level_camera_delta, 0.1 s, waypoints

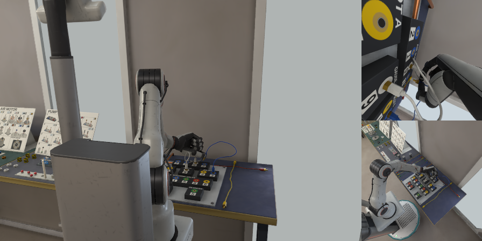R 128 544 1312, 92 37 -13, 11 7 99, 0, tips 23 52 155, 31 77 157, 9 64 89, -14 62 79, -31 60 72. Base. Camera 1477, -1 26 97, 100 2 0

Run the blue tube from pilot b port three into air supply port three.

R500502500501500501500t503513493i498486493m500499501r500500500l501499501 B501501500
